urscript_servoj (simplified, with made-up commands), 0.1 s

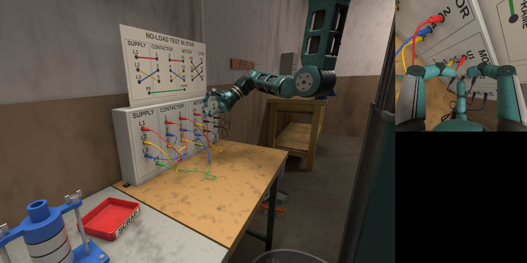R joints 28 -4 104 48 -83 14, 513 -71 238, 90 -2 -45, 21 -87 45, 25, tips 0 -20 137, 18 10 136, -18 10 136. Torso joints 831. Base. Camera 47 667 381, 56 -79 -27, -82 -57 -4
servoj([0.4914, -0.0741, 1.8180, 0.8441, -1.4543, 0.2498])
rq_move(212)
set_thumb([0.000, -0.020, 0.137])
set_index([0.018, 0.010, 0.136])
set_middle([-0.018, 0.010, 0.136])
set_torso([0.831])
set_base([0.000, 0.000, 0.0000])

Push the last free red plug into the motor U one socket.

servoj([0.4929, -0.0549, 1.9668, 0.7800, -1.6728, 0.4527])
rq_move(213)
set_index([0.018, 0.010, 0.137])
set_base([0.000, 0.000, 0.0002])
